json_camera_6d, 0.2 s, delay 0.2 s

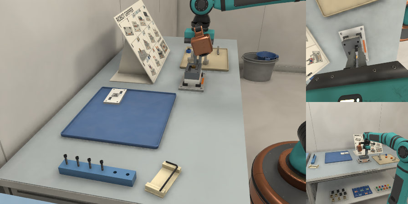R 181 -170 1135, 1 87 49, 97 10 -20, 8. Camera 495, -2 -87 -48
{"arm": {"position": [0.181, -0.170, 1.135], "rotation": [0.226, -0.482, 0.846, 0.974, 0.101, -0.202], "gripper": 0.008}}

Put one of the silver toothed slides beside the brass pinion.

{"arm": {"position": [0.181, -0.166, 1.137], "rotation": [0.225, -0.482, 0.847, 0.974, 0.101, -0.202], "gripper": 0.000}}
